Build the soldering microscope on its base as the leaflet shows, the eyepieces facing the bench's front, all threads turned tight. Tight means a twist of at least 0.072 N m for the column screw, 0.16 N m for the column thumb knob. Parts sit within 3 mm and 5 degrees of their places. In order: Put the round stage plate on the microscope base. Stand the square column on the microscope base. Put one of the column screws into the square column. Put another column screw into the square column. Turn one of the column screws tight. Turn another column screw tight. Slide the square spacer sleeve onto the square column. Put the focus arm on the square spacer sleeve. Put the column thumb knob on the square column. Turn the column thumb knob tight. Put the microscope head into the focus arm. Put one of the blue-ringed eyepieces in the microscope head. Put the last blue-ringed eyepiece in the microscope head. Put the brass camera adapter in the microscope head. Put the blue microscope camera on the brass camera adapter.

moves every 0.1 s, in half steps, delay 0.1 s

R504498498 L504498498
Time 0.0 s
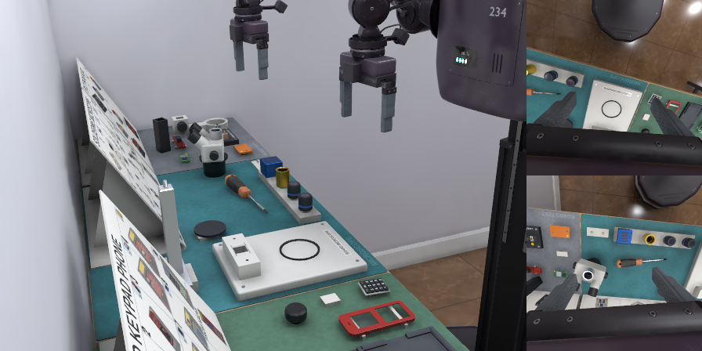C524 R489583595500600500550500413110e555497629 L547590512500600500551500414110e610482479

L504500498
R503500501e493496499 Le490498502
Re492492502 Le486492502
Re490488502 Le484488503
Re488486503 Le479486503
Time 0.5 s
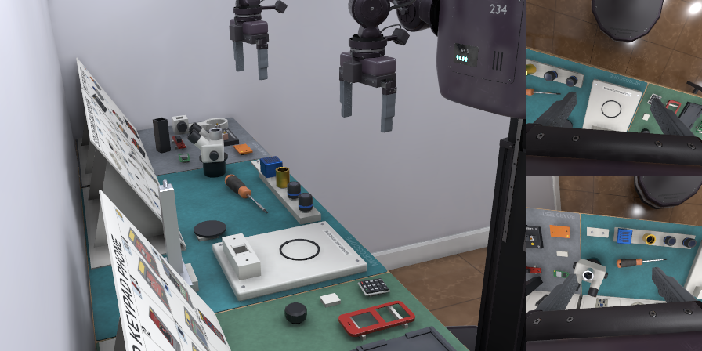C524 R489583595500600500550500414110e555496629 L547590512500600500551500414110e609481479

Re486482502 L503500501e478482504
Re484480503 Le476480505
Re484480503 Le473480504
Re484478503 Le473480504
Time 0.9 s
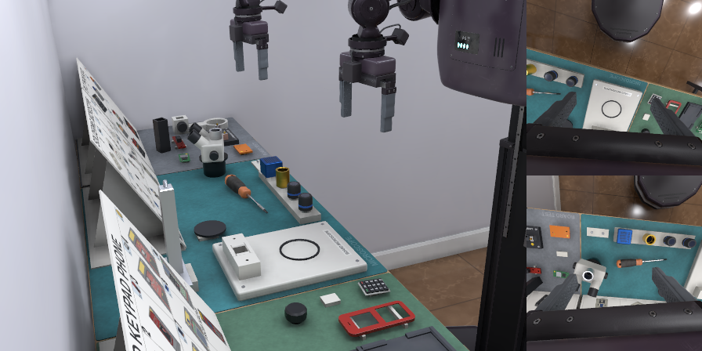C524 R489584595501600500550500413110e552491631 L547590512500600500551500414110e604475479

Re483478501 L504500498e473480504
Re483478501 Le474480506
R504498498e485478501 Le476482505
Re485482501 Le478484504
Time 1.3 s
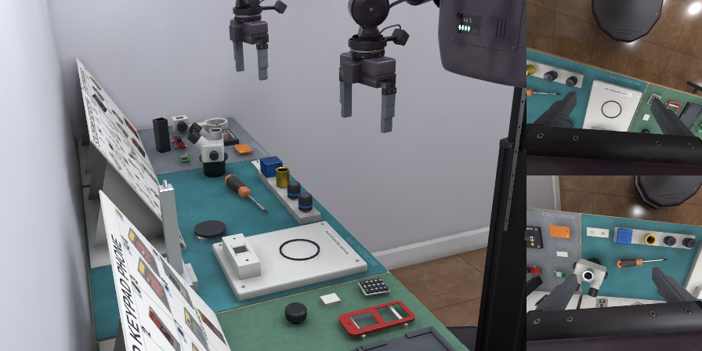C524 R489584595501600500550500413110e550487632 L547591512500600500550500414110e600471480

Re487484500 Le482488504
R504496498e490488498 L503496501e486492504
R504496500e492492497 Le490494502
hold
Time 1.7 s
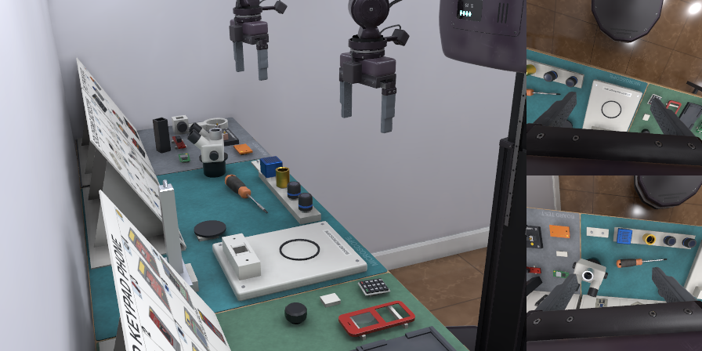C524 R489584595500600500550500414110e548483632 L547591512500600500551500414110e596468480

L504498498
hold
hold
hold
Le491508486
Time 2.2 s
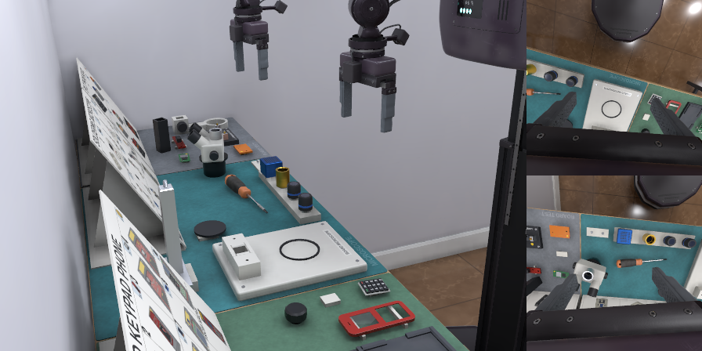C524 R489584595500600500550500414110e547483632 L547590512500600500551500414110e596468480

Le487516473
Le487518473
hold
hold
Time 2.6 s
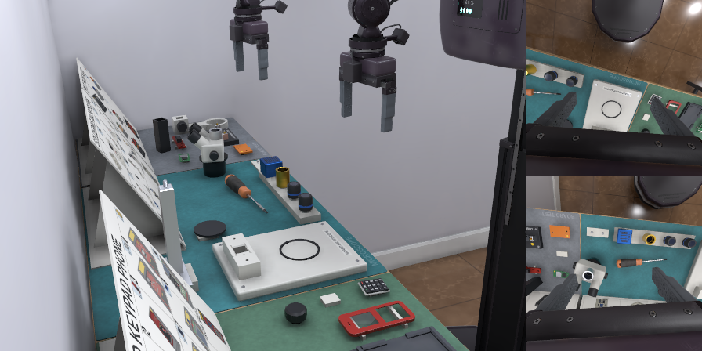C524 R489584595500600500550500413110e547483632 L547590512500600500551500414110e594470476

hold
hold
B501497499
B502490496
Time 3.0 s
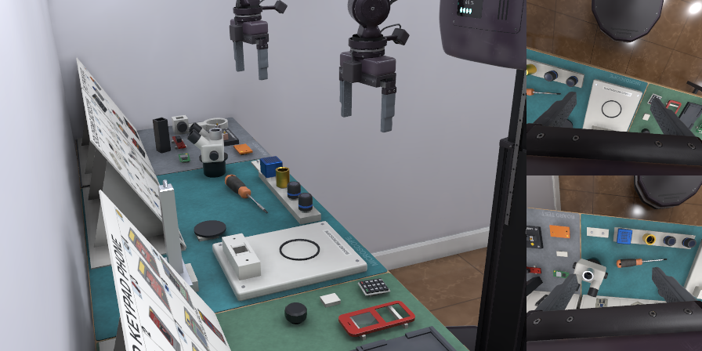C524 R489583595500600500550500413110e547483633 L547590512500600500551500414110e594470476

B504481492
B506472489
B508464486
B509458484
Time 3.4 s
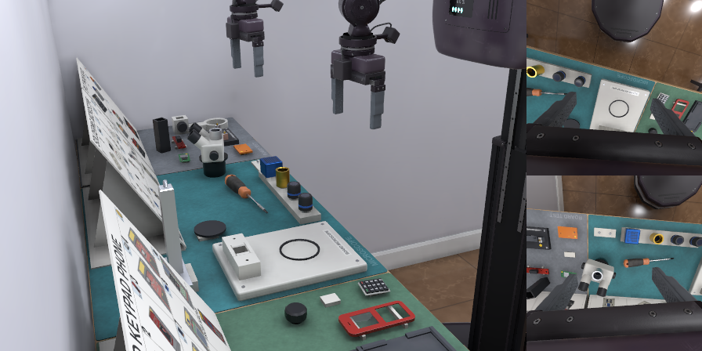C524 R484583606500600500548500412110e542483644 L539590521500600500548500412110e584470486

B510454482
B510451481
B510449480
B510449480
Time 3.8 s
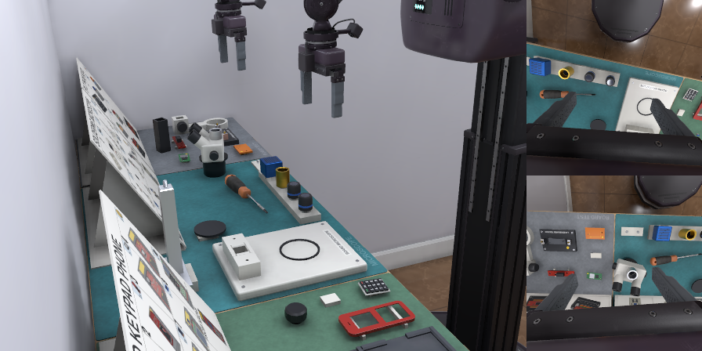C524 R474584628501600500543500410110e536483660 L525590541500600500544500410110e570470501

B510450480
B510452481
B509456482
B508461484
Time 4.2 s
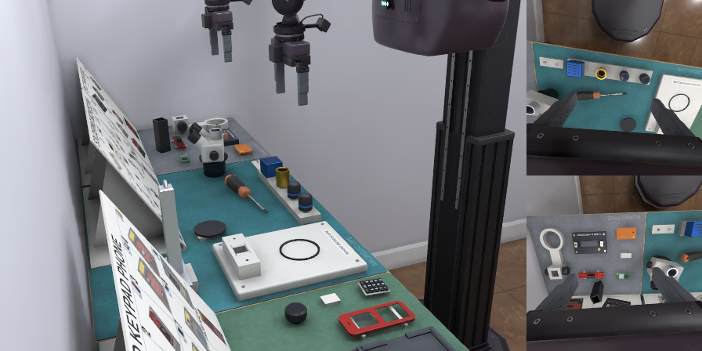C524 R465584655500600500538500407110e528483683 L510590565500600500538500408110e553470522

B507467487
B506475491
B504483494
B502492496
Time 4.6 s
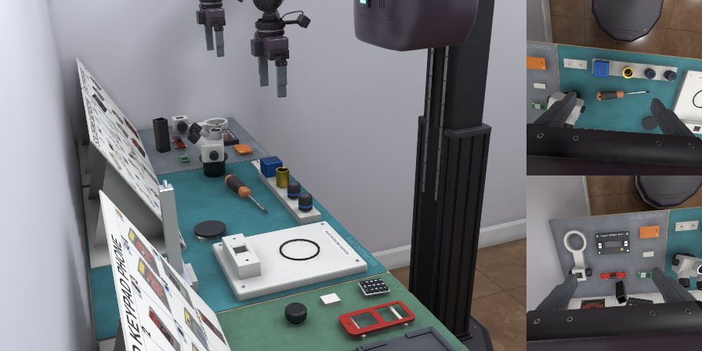C524 R459584673500600500534499406110e524482699 L501590582500600500534500406110e542470536

hold
hold
hold
hold
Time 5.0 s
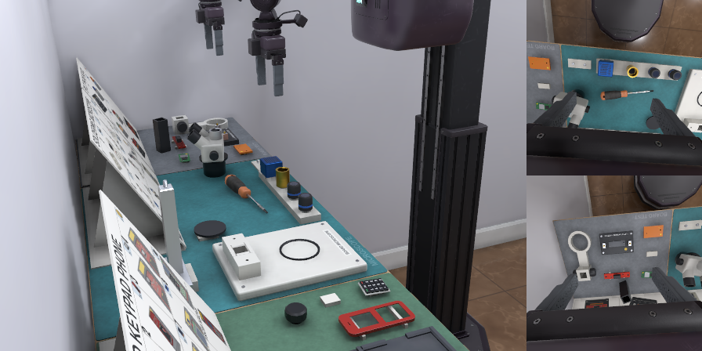C524 R459583675500600500533500406110e523482701 L500590583500600500534500406110e540470538

hold
hold
hold
hold
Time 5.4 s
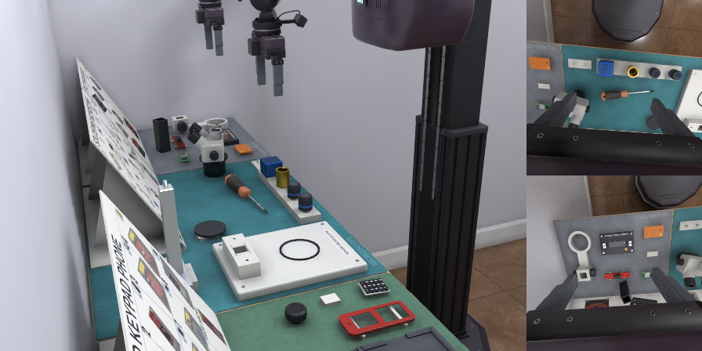C524 R458584676501600500533500406110e523483701 L500590584500600500534500406110e540470539

hold
L502502495500498500478
L492514479500486500500
L481528460500472500500
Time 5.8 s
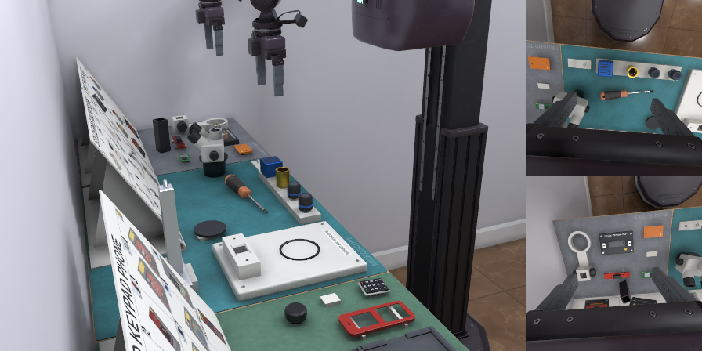C524 R459583675500600500533500406110e523483701 L500591583500600500534500406110e540470539

L471540443500460500500
L464550429500452500500
L463554422501448502500e468554451
L462552425501448502500e468570433
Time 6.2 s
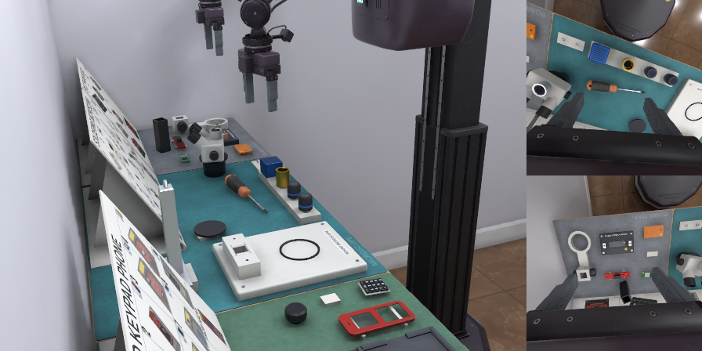C524 R459584676500600500533500406110e523483701 L493599571501600500560499420088e535477532

L463552427500448500500e471584425
L465552426498448501500e478590426
L465552426499448503500e486592434
L463554427499446503500e494594441
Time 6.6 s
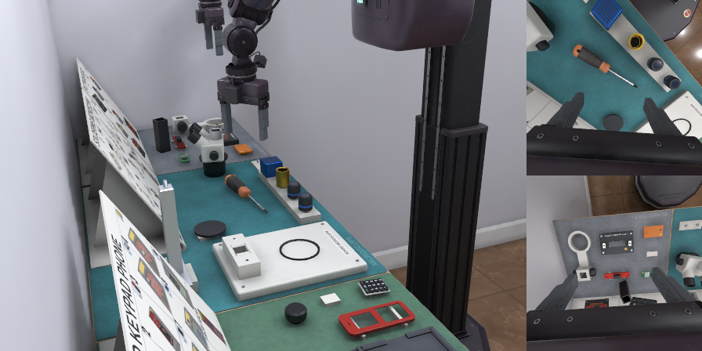C524 R459583675500600500533500406110e523483701 L484612555500600500587500450088e529494516

L464554424500448500500e496588460
L464554424500448500500e498572477
L461552428499448503500e500570482
L463552427499448503500e498566492
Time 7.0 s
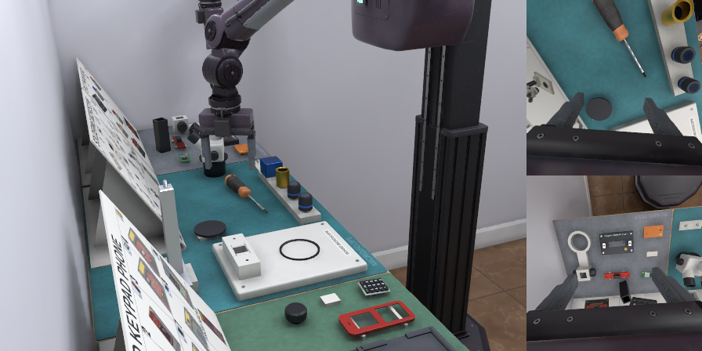C524 R459583675500600500533500406110e523483701 L475626536500600500600500495088e529516504

L466554428500450500500e493562508
L467552436500454500500
L480550458501470502500
L491540482499488503500
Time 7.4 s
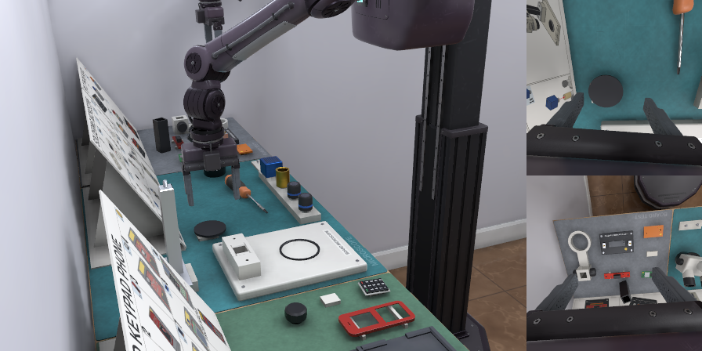C524 R459583675500600500533500406110e523483701 L467638521501600500595499531088e528529506

L498522496
hold
hold
hold
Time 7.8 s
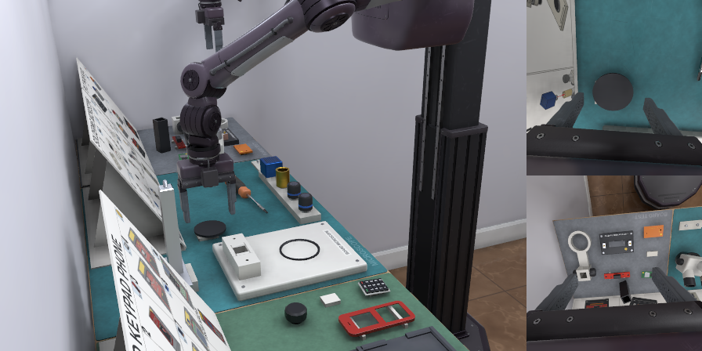C524 R459583676500600500533500406110e523483701 L466642520500600500594500533088e528531507

L504498498
hold
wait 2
L504498500
L506496499
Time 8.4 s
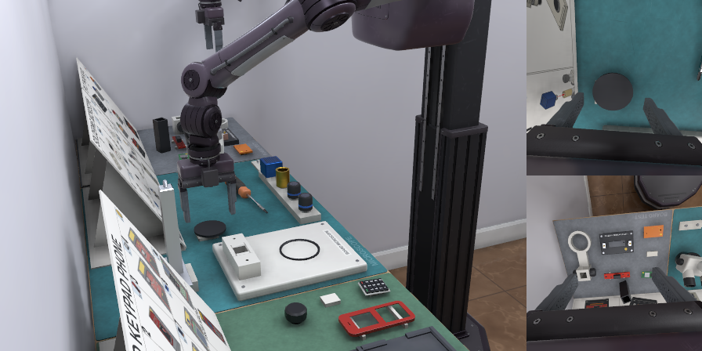C524 R459583676500600500533500406110e523482701 L466642520500600500594500533088e528531507

hold
hold
hold
L498514501
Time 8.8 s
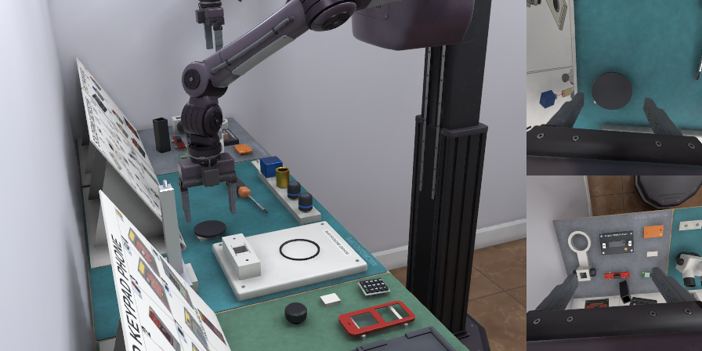C524 R459583676500600500533500406110e523482701 L466642520500600500594500533088e528530507

L496530500502498499500e496542524
L500534500e498546523
L502530499
L502518499
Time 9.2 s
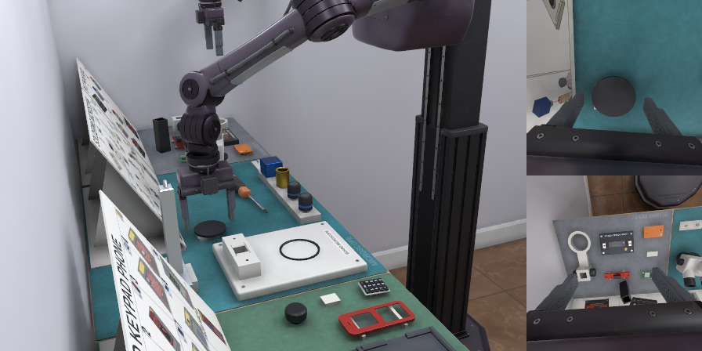C524 R459584676500600500533500406110e523483701 L465648520501600500594499534088e528537510

hold
hold
L504496498500500500460
L504498498500500500460
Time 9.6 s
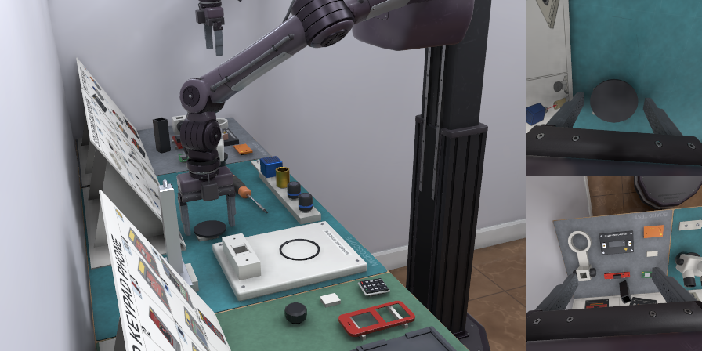C524 R459583676500600500533500406110e523483701 L465650520501600500594499534088e527538511

L504498500500500500460
hold
L504498498501500502460
L504498498501500502460
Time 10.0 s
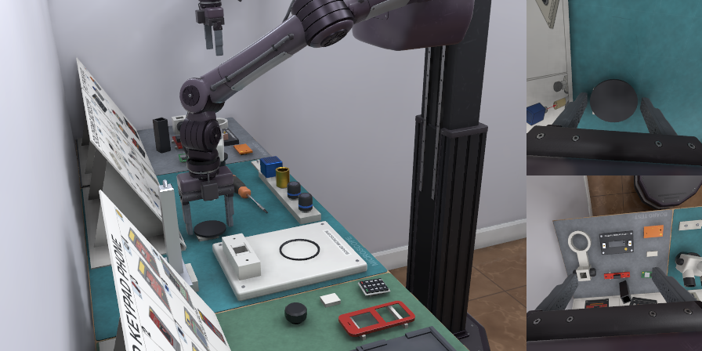C524 R459583676500600500533500406110e523483701 L465650520501600500594499534069e528538511

L504498498500500500490
L504498498500500500490
L504500500500500500490
hold
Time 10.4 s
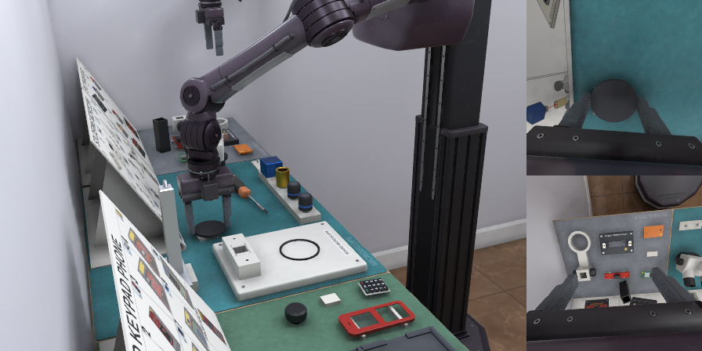C524 R459583676500600500533500406110e523483701 L465650520500600500594500534068e528538511

hold
hold
hold
L505474497
L511450495
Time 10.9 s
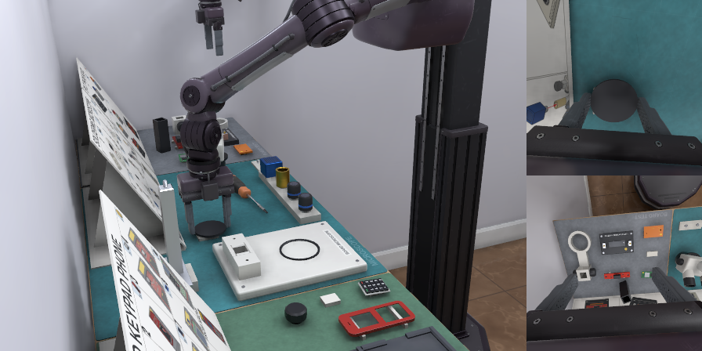C524 R459583676500600500533500406110e523483701 L465649520501600500594499534068e527538511

L534442477
L564448463
L579454451
L586462448
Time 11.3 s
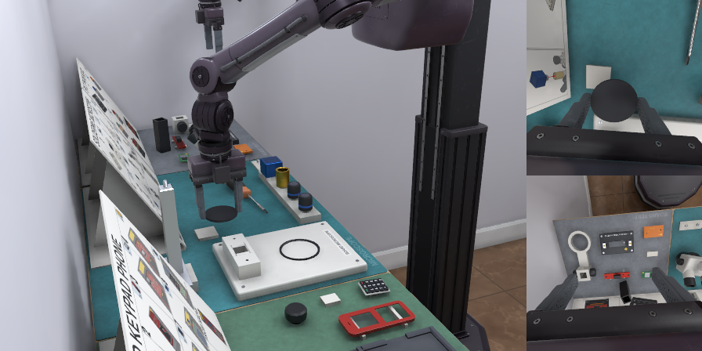C524 R459584676501600500533500406110e523483701 L474638515500600500594500534068e533528498

L588474447
L588486447
L590500446
L590512446
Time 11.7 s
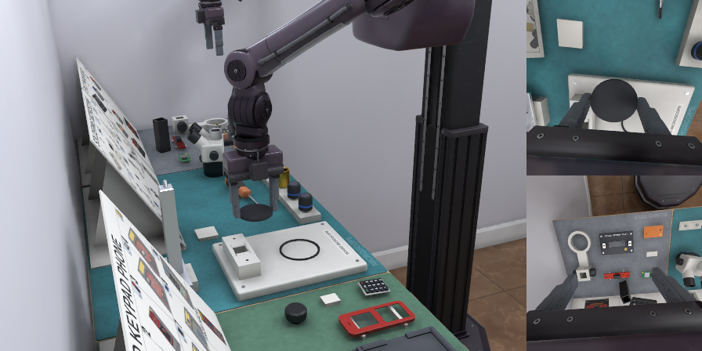C524 R459583676500600500533500406110e523483701 L494633503500600500594500534068e549522481

L586522448
L581530452e567520468
L556536469e546534480
L526538485e515534495
